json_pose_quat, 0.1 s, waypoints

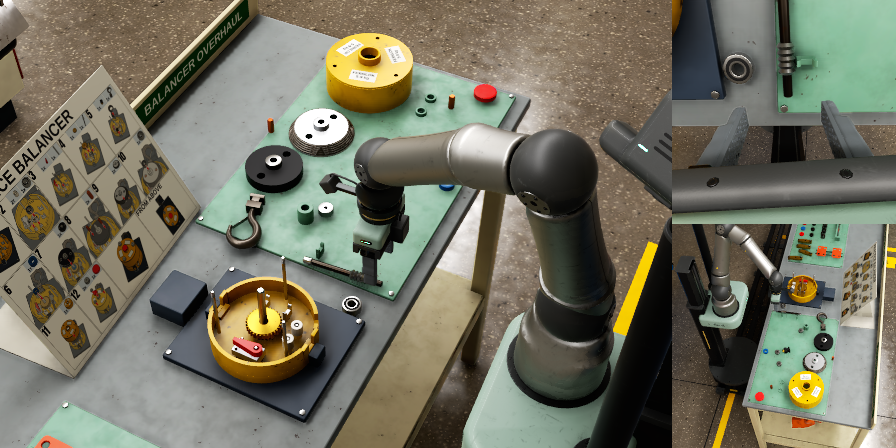R 361 -8 1006, -1 0 -100, 4 -100 0, 64. Camera -28 951 2236, 29 -60 -74, -91 -42 -1
{"arm": {"position": [0.361, -0.008, 1.006], "rotation": [0.002, -1.000, -0.019, 0.007], "gripper": 0.064}}

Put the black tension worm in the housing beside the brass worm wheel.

{"arm": {"position": [0.359, -0.012, 0.997], "rotation": [-0.002, -1.000, -0.005, 0.011]}}
